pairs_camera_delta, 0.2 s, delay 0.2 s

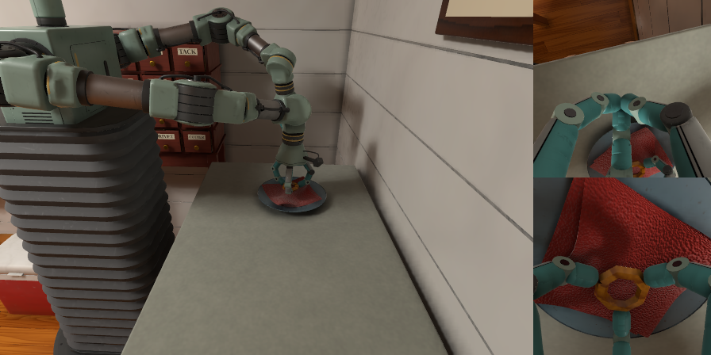R 72 32 930, -1 88 47, -95 14 -27, 45, tips 0 -32 133, 27 14 133, -26 14 133. L 85 -155 1061, 17 81 57, 94 -30 14, 0, tips 0 6 146, 6 -5 147, -7 -5 147. Camera 500, 1 -88 -47

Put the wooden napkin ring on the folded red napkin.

R: position x=+0 y=+18 z=+10 grip=-15 thumb thumb_x=+0 thumb_y=+3 thumb_z=-1 index index_x=-4 index_y=-2 index_z=-2 middle middle_x=+5 middle_y=-2 middle_z=-2 | L: position x=+0 y=+0 z=+0 rotation rx=+0.1 ry=+0.0 rz=+0.0 thumb thumb_x=+0 thumb_y=-4 thumb_z=-2 index index_x=-4 index_y=+3 index_z=-2 middle middle_x=+5 middle_y=+3 middle_z=-3
